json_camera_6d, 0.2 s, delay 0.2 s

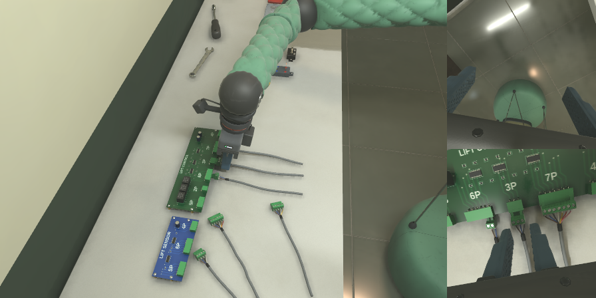R 9 26 937, -12 66 74, 20 -72 67, 23. L 393 224 515, 3 68 73, -56 -60 58, 110. Camera 1532, -2 -68 -73
{"right": {"position": [0.009, 0.026, 0.937], "rotation": [-0.973, -0.229, 0.041, 0.196, -0.715, 0.671], "gripper": 0.023}, "left": {"position": [0.393, 0.224, 0.515], "rotation": [-0.831, 0.421, -0.363, -0.555, -0.597, 0.579], "gripper": 0.110}}

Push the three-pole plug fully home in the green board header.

{"right": {"position": [0.009, 0.026, 0.937], "rotation": [-0.973, -0.228, 0.042, 0.196, -0.715, 0.671], "gripper": 0.009}, "left": {"position": [0.393, 0.224, 0.515], "rotation": [-0.832, 0.421, -0.361, -0.554, -0.597, 0.580], "gripper": 0.110}}
